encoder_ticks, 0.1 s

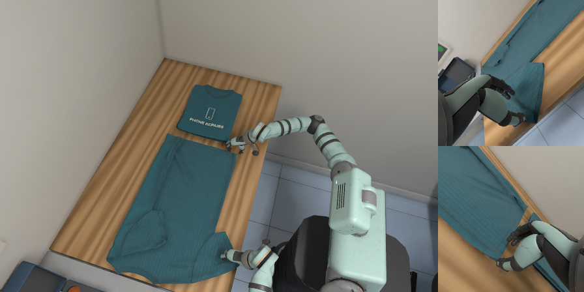R joints 51 75 -24 110 84 -88 68, 581 -324 853, 0 0 -100, 100 0 0, 38, tips 13 14 104, 17 64 105, 4 64 105. L joints 75 68 -53 141 87 -114 122, 462 160 854, 0 0 -100, -100 0 0, 41, tips 12 -12 104, 18 -66 105, 3 -67 105. Torso joints 130. Base. Camera 493 461 2061, 12 -54 -83, -96 -28 5
2628,2899,1771,3305,2999,1048,2827,38,13,14,104,17,64,105,4,64,105,2903,2824,1440,3648,3043,756,3442,41,12,-12,104,18,-66,105,3,-67,105,130,0,0,2048

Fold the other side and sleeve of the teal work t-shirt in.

2607,2890,1767,3306,2969,1068,2824,38,13,13,104,18,65,105,4,65,105,2878,2819,1423,3668,3009,753,3461,41,13,-13,104,18,-66,105,3,-67,105,130,0,0,2048
